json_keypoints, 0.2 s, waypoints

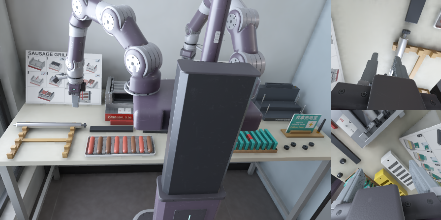R 475 -75 1100, 1 0 -100, 87 -50 1, 94. L 343 493 957, 8 8 -99, -100 0 -8, 33. Base. Camera -726 242 1610, 83 -16 -53, -12 -99 10
{"right": {"points": [473.8, -74.6, 1219.7, 425.4, -46.2, 1099.3, 524.2, -103.1, 1100.2]}, "left": {"points": [333.8, 483.3, 1075.8, 316.8, 492.7, 954.5, 369.8, 492.6, 958.7]}, "base": [0.0, 0.0, 0.000]}

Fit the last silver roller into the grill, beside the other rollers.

{"right": {"points": [473.8, -74.5, 1219.7, 425.4, -46.3, 1099.3, 524.2, -103.1, 1100.2]}, "left": {"points": [315.5, 536.4, 1061.1, 293.2, 542.1, 940.3, 346.4, 542.6, 942.2]}, "base": [0.1, -0.1, 0.000]}
